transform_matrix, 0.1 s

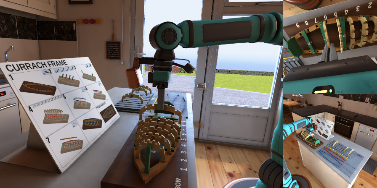R 602 208 123, 0 0 -100, 5 100 0, 5. Camera 573 828 309, 15 -96 -23, -99 -16 3
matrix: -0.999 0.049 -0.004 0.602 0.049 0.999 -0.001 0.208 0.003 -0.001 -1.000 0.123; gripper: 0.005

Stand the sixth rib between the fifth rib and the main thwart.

matrix: -0.999 0.049 -0.003 0.601 0.049 0.999 0.005 0.211 0.003 0.005 -1.000 0.106; gripper: 0.000
